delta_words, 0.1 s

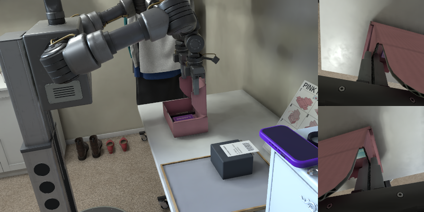R 119 471 1161, 1 100 0, 14 0 -99, 2. L 84 470 1370, 1 100 0, 20 0 -98, 2. Base. Camera 1491, -3 41 91, 100 8 0

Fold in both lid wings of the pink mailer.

R left 14 down 6 tipaway 1 cw 4 tipright 7 close 1 L left 13 down 6 near 6 tipaway 1 ccw 4 tipright 6 close 2 B500500500
